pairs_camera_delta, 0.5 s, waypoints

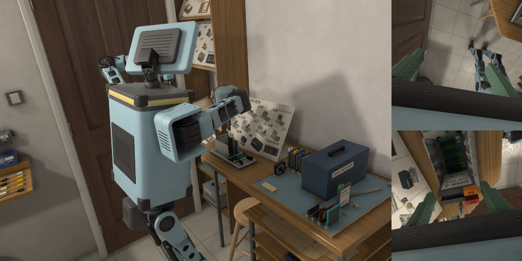R 152 1 1635, 13 91 39, -85 30 -43, 80. L -163 -220 1720, 12 92 39, 57 26 -78, 110. Base. Camera 791, -12 -92 -39

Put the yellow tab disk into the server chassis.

R: position x=+45 y=-29 z=-56 rotation rx=-0.1 ry=+0.0 rz=+0.1 | L: position x=+0 y=+0 z=+0 | base forward=+0 left=+0 turn_left=+0.0
